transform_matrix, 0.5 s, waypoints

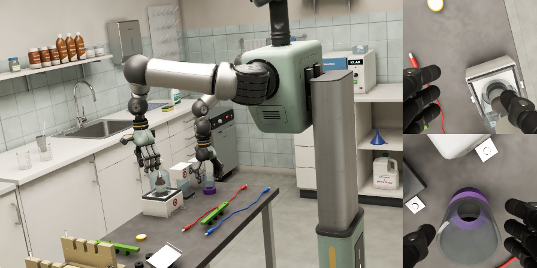R 530 -221 73, -1 0 -100, -49 -87 1, 72, tips 0 -46 145, 23 44 146, 0 44 147, -23 44 146. L 592 122 239, -1 1 -100, 91 -41 -2, 63, tips 0 41 145, 23 -38 147, 0 -39 147, -23 -39 147. Base. Camera -561 1554 792, 51 -82 -24, -86 -50 -11
right matrix: 0.871 -0.491 -0.011 0.530 -0.491 -0.871 0.000 -0.221 -0.009 0.006 -1.000 0.073; gripper: 0.072; thumb: 0.000 -0.046 0.145; index: 0.023 0.044 0.146; middle: 0.000 0.044 0.147; ring: -0.023 0.044 0.146
left matrix: 0.411 0.912 -0.012 0.592 0.912 -0.410 0.013 0.122 0.007 -0.016 -1.000 0.239; gripper: 0.063; thumb: 0.000 0.041 0.145; index: 0.023 -0.038 0.147; middle: 0.000 -0.039 0.147; ring: -0.023 -0.039 0.147
base: 0.000 0.000 0.000

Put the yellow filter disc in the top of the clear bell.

right matrix: 0.871 -0.491 -0.011 0.530 -0.491 -0.871 0.001 -0.221 -0.010 0.005 -1.000 0.073; thumb: 0.000 -0.045 0.145; ring: -0.023 0.045 0.146
left matrix: -0.168 0.986 -0.014 0.563 0.986 0.168 -0.007 0.227 -0.005 -0.015 -1.000 0.150; gripper: 0.062; index: 0.023 -0.039 0.147; ring: -0.023 -0.040 0.146
